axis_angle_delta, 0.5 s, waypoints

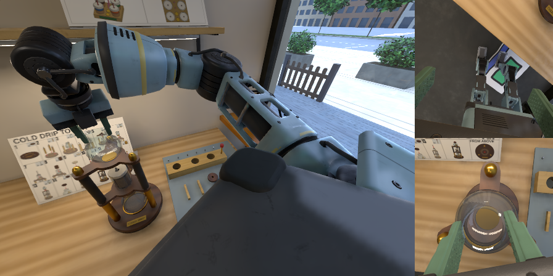R 540 -122 392, 34 -7 -94, -18 -98 1, 47. L 329 159 468, 0 0 -100, 0 -100 0, 110. Base. Head -50 38. Camera 96 -66 634, 51 -60 -62, -77 -64 0

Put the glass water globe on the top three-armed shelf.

right position: 0.0 0.0 0.0; gripper: 6.1
left position: 0.0 0.0 0.0
head: 0.0 -0.1
